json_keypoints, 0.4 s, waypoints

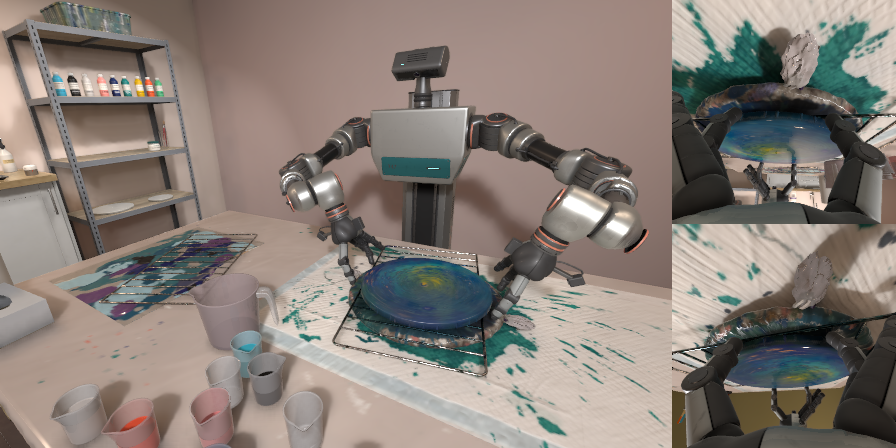R 634 12 62, 0 42 -91, -100 1 0, 99, tips 0 -59 145, 23 104 128, 0 57 146, -23 104 128. L 638 347 62, -1 -42 -91, 100 -1 0, 99, tips 0 59 145, 23 -104 128, 0 -57 147, -23 -103 128. Base. Camera 1341 346 466, -82 -47 -33, -49 87 -4
{"right": {"points": [633.9, -38.4, 170.9, 693.6, 11.4, 61.9, 574.7, 13.1, 62.4], "thumb": [0.0, -59.3, 144.8], "index": [23.0, 103.7, 128.1], "middle": [0.0, 57.4, 146.3], "ring": [-23.0, 103.7, 128.1]}, "left": {"points": [638.9, 397.5, 171.1, 697.6, 345.8, 62.3, 578.7, 347.3, 62.5], "thumb": [0.0, 59.3, 145.0], "index": [23.0, -103.6, 128.2], "middle": [0.0, -57.3, 146.6], "ring": [-23.0, -103.4, 128.4]}, "base": [0.0, 0.0, 0.000]}

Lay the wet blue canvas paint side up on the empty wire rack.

{"right": {"points": [633.8, -23.4, 163.5, 693.9, 26.3, 54.6, 574.9, 28.2, 54.9], "thumb": [0.0, -58.9, 144.4], "index": [23.0, 103.2, 128.0], "middle": [0.0, 57.7, 145.8], "ring": [-23.0, 103.2, 128.0]}, "left": {"points": [639.0, 382.5, 163.5, 698.0, 331.0, 54.7, 578.7, 332.4, 54.8], "thumb": [0.0, 59.5, 144.9], "index": [23.0, -103.5, 128.3], "middle": [0.0, -57.7, 146.5], "ring": [-23.0, -103.3, 128.5]}, "base": [0.0, -0.1, 0.000]}
